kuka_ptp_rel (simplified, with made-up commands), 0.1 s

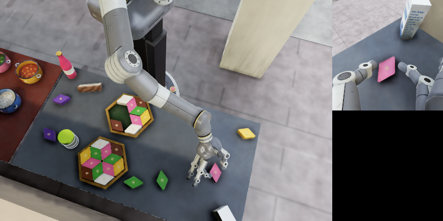R joints -43 93 48 76 41 -44 26, 307 750 862, 30 66 -69, 91 -42 0, 54, tips 0 -40 176, 30 125 157, 0 38 178, -30 125 157. Torso joints 971. Camera 628 681 2034, -33 -23 -92, -60 80 2

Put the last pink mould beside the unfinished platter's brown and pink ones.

PTP_REL {A1 -0.32, A2 0.64, A3 -0.30, A4 -0.93, A5 -0.43, A6 0.69, A7 -0.21}
GRIP(54.7)
